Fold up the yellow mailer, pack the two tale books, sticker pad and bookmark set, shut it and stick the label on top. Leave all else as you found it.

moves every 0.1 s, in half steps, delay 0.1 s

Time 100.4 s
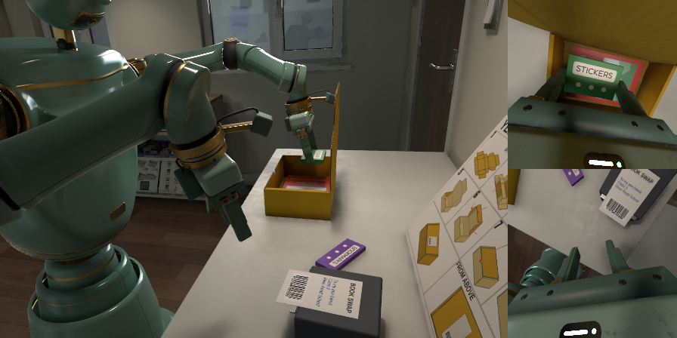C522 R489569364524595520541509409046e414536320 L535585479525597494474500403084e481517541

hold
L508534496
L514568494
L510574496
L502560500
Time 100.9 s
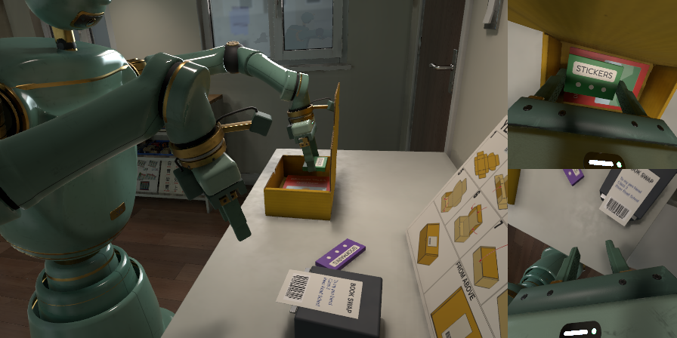C522 R489569364524595520541509409046e414536320 L537593478524597494474500403084e482521539

L498542500
L498528500498500498513
L500514500
L500504500500500500500
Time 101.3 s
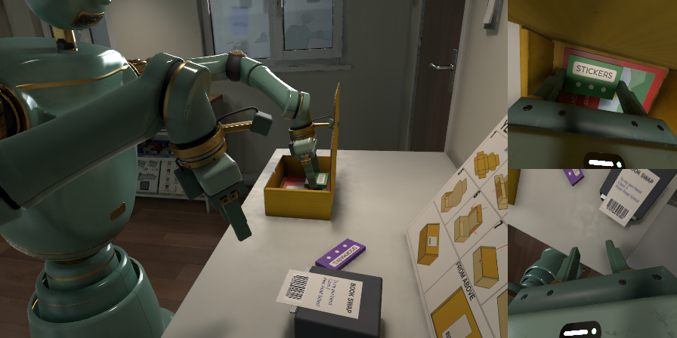C522 R489569364524595520541509409046e414536320 L537604478525597493474500403097e483527538

L498500500
L498494500
L496462500
L492428502e492458512
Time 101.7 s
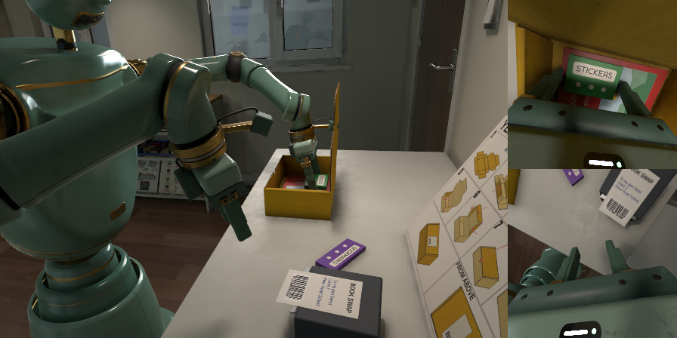C522 R489569364524595520541509409046e414536320 L537604478525597493474500403097e483527538

L472424507
L452438513
L436450517
L424456520
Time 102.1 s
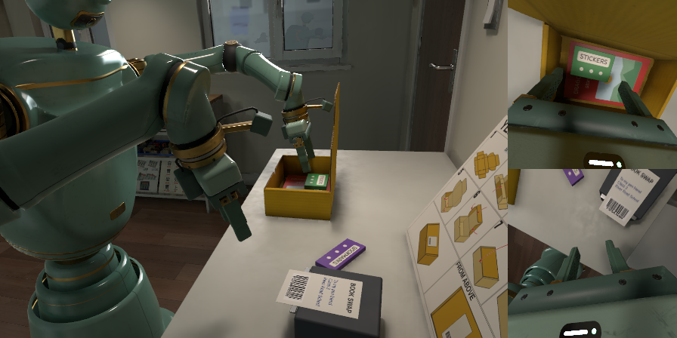C522 R489569364524595520541509409046e414536320 L532589479526596493474500403097e480519543

L420458522
L424462520
L452478513
L484492504
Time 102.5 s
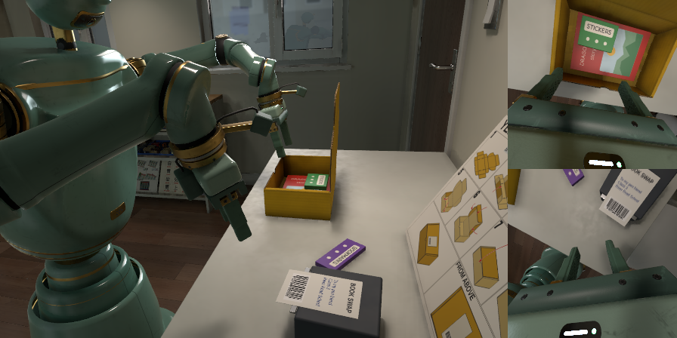C522 R489569364524595520541509409046e414536320 L516580483526596493474500403097e473514553

hold
hold
R529512523502494496504 L513490540498516500490
R561526547504490490509 L530482579496532500479
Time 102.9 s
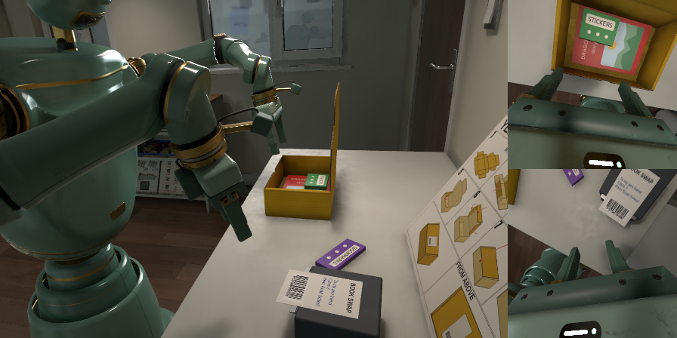C522 R489569364524595520541509409046e414536320 L514579484525597493474500403097e472514554

R573532558502488488500 L538482595494536500500
R571532554502486488505 L536482591494536500490
R569532552504486486500 L534480589494536500500
R569532554504488486505 L536480591494536500490
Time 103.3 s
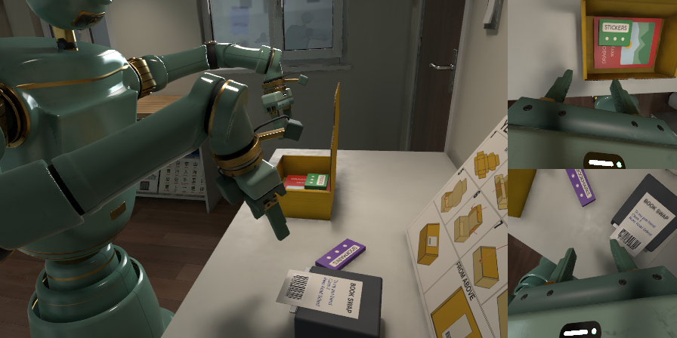C522 R505577376529592525552507415060e429544331 L522574505521596482448496415066e459520569

R571532554504488486500 L536480591496536500500
R571532554504488486505 L534480591496536500489
R571532554504488486500 L534480591494536498500e498496502
R571532554502488486505 L532482585496532498500
